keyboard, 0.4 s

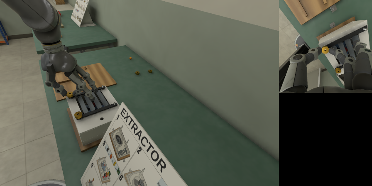R -264 394 483, 4 100 0, 100 -4 2, 21, tips 0 -23 175, 30 95 176, 0 21 178, -30 95 176. Base. Camera 511, 3 63 78, 100 -5 0

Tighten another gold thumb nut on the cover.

> f1 w1 e47 x15
